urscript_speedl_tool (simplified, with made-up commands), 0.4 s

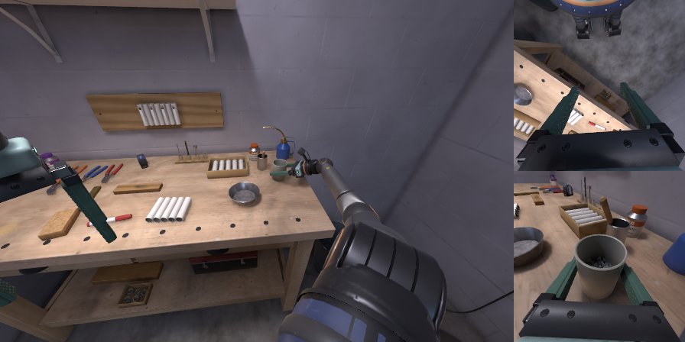R 92 460 696, -81 38 45, 49 3 87, 68. L -234 201 112, 0 100 0, -62 0 -78, 80. Camera 503, 0 56 83, 100 0 0

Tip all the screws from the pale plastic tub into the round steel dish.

right: speedl(in_tool([0.055, 0.000, -0.021, 0.00, 0.00, 0.00]), a=5)
right: rq_move(51)
left: speedl(in_tool([0.000, 0.000, 0.000, 0.00, 0.00, 0.00]), a=5)
left: rq_move(0)
